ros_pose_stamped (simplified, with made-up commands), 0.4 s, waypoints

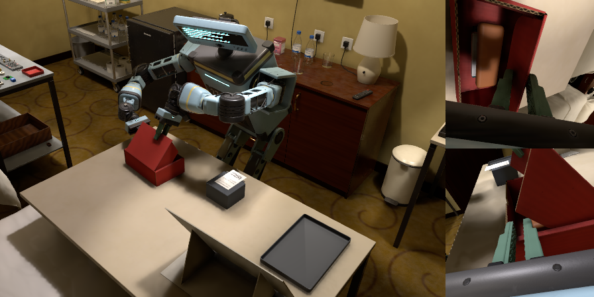R 482 -110 87, 1 97 -24, 100 -1 1, 12. L 515 25 165, 56 1 -83, 83 2 56, 21. Base. Camera 1332 1288 1109, -57 -60 -56, -74 67 3
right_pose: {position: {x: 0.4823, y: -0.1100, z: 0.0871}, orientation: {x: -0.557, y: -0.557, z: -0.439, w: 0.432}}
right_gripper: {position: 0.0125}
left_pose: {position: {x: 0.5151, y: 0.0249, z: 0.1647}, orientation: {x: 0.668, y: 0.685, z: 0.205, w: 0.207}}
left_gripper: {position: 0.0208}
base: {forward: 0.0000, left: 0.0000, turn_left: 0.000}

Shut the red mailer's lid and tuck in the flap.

right_pose: {position: {x: 0.4812, y: -0.1110, z: 0.0801}, orientation: {x: -0.562, y: -0.559, z: -0.432, w: 0.430}}
left_pose: {position: {x: 0.5270, y: 0.0255, z: 0.1687}, orientation: {x: 0.668, y: 0.685, z: 0.205, w: 0.205}}
left_gripper: {position: 0.0122}
base: {forward: 0.0001, left: -0.0001, turn_left: 0.000}
